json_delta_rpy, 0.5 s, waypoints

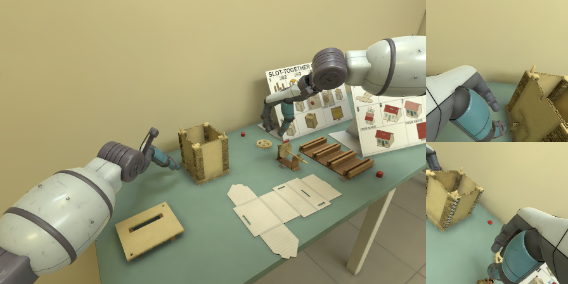R 802 -181 138, 7 3 -100, 93 36 7, 22, tips 21 36 153, 30 79 155, 6 79 155. L 874 174 60, 15 -70 -70, -97 -25 5, 9, tips 21 -37 153, 23 -80 155, 9 -54 93. Base. Camera 209 265 517, 81 -30 -51, -37 -93 -6

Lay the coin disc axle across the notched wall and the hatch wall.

{"right": {"position": {"x": -14.8, "y": -33.9, "z": -13.6}, "rotation": {"roll": 0.5, "pitch": -0.2, "yaw": -14.5}, "thumb": {"thumb_x": 0.1, "thumb_y": -0.2, "thumb_z": 0.0}, "index": {"index_x": 0.0, "index_y": 0.0, "index_z": -0.2}, "middle": {"middle_x": 0.0, "middle_y": 0.1, "middle_z": 0.0}}, "left": {"position": {"x": 0.0, "y": 0.0, "z": 0.2}, "thumb": {"thumb_x": -0.5, "thumb_y": -0.1, "thumb_z": -0.2}, "index": {"index_x": 0.1, "index_y": -0.3, "index_z": 0.7}, "middle": {"middle_x": 0.0, "middle_y": 0.3, "middle_z": -0.6}}}
